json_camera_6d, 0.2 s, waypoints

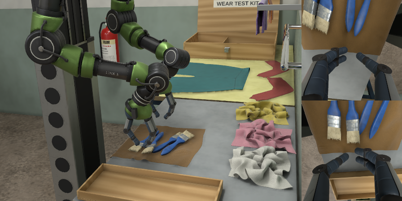R -31 138 1233, 8 94 33, 95 3 -31, 14, tips 0 -15 143, 12 15 145, -12 16 145. L 44 53 1456, 7 94 32, -95 -4 31, 21, tips 0 19 145, 12 -18 146, -12 -20 146. Base. Camera 1405, -5 -94 -34
{"right": {"position": [-0.031, 0.138, 1.233], "rotation": [0.299, -0.338, 0.892, 0.951, 0.032, -0.307], "gripper": 0.014, "thumb": [0.000, -0.015, 0.143], "index": [0.012, 0.015, 0.145], "middle": [-0.012, 0.016, 0.145]}, "left": {"position": [0.044, 0.053, 1.456], "rotation": [-0.303, 0.328, -0.895, -0.950, -0.037, 0.309], "gripper": 0.021, "thumb": [0.000, 0.019, 0.145], "index": [0.012, -0.018, 0.146], "middle": [-0.012, -0.020, 0.146]}, "base": [0.000, 0.000, 0.000]}

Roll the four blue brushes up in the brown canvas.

{"right": {"position": [0.028, 0.142, 1.216], "rotation": [0.311, -0.337, 0.889, 0.946, 0.024, -0.322], "gripper": 0.025, "thumb": [0.000, -0.021, 0.146], "index": [0.012, 0.021, 0.147], "middle": [-0.012, 0.021, 0.146]}, "left": {"position": [0.105, 0.059, 1.437], "rotation": [-0.315, 0.337, -0.887, -0.945, -0.028, 0.325], "gripper": 0.025, "thumb": [0.000, 0.021, 0.145], "index": [0.012, -0.020, 0.147], "middle": [-0.012, -0.021, 0.147]}, "base": [0.000, 0.000, 0.000]}
